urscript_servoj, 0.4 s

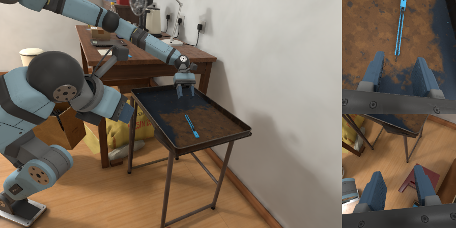R joints 38 0 -36 93 52 -83 148, 592 92 843, 11 74 -67, 99 -14 1, 45. L joints 42 66 -60 65 132 -55 93, 625 597 687, 41 -63 -66, -84 -54 -1, 45. Torso joints 161. Camera 831 -260 1083, -26 83 -50, 93 35 9
servoj([0.6607, -0.0086, -0.6255, 1.6303, 0.9072, -1.4401, 2.5863]) # right
rq_move(133) # right
servoj([0.7370, 1.1515, -1.0434, 1.1417, 2.3106, -0.9577, 1.6148]) # left
rq_move(134) # left
set_torso([0.161])

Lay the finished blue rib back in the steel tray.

halt
